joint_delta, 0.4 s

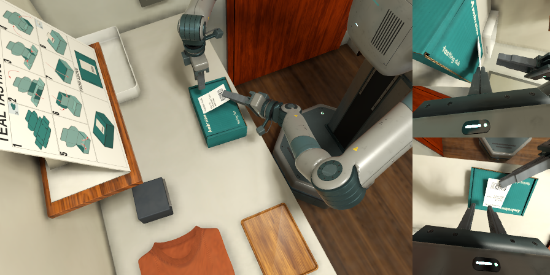R joints 71 35 -67 97 -105 103 -119, 631 -197 965, 0 0 -100, 6 100 0, 36. L joints 77 20 -124 116 -35 -48 43, 553 -133 919, 53 -80 -26, 41 -3 91, 0. Torso joints 752. Base. Camera 805 488 1887, -11 -45 -89, -93 36 -7

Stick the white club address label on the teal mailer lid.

R500500500499500500500500 L482498492490478496507501 B500500500
